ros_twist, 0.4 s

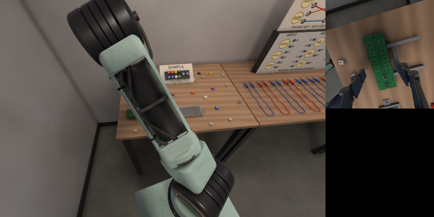R 514 50 55, 0 0 -100, 97 -24 0, 80. Base. Camera -8 109 665, 61 -22 -77, -34 -94 0

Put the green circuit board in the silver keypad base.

twist: {linear: {x: 0.007, y: 0.006, z: -0.013}, angular: {x: 0.00, y: 0.00, z: 0.02}}
gripper: {position: 0.080}
cmd_vel: {linear: {x: 0.000, y: 0.000}, angular: {z: 0.000}}
